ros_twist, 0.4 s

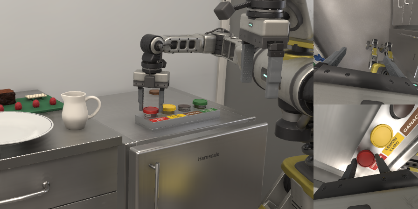R 333 -410 58, 0 0 -100, -94 35 1, 53. L 271 299 310, 0 0 -100, 0 -100 0, 110. Base. Camera 632 1137 516, -19 -94 -27, -98 19 3

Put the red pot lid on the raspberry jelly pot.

right_twist: {linear: {x: 0.000, y: 0.001, z: -0.001}, angular: {x: -0.01, y: 0.00, z: 0.00}}
right_gripper: {position: 0.068}
left_twist: {linear: {x: 0.000, y: 0.000, z: 0.000}, angular: {x: 0.00, y: 0.00, z: 0.00}}
left_gripper: {position: 0.110}
cmd_vel: {linear: {x: 0.000, y: 0.000}, angular: {z: 0.000}}
